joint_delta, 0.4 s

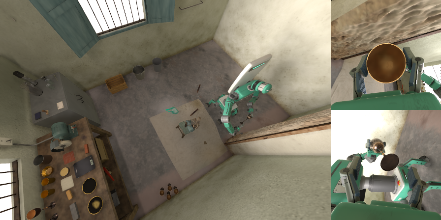R joints 100 55 38 92 17 -67 -45, 444 -262 623, -13 98 -14, 2 -14 -99, 96. L joints 21 23 112 131 -29 55 -45, 402 -28 636, 82 -56 -14, 3 -20 98, 71. Torso joints 19. Base. Camera 266 -1538 2349, -33 18 -93, 46 89 1

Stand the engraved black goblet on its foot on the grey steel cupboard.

R681513401598398661623500 L661529493540758601346490 B500500500
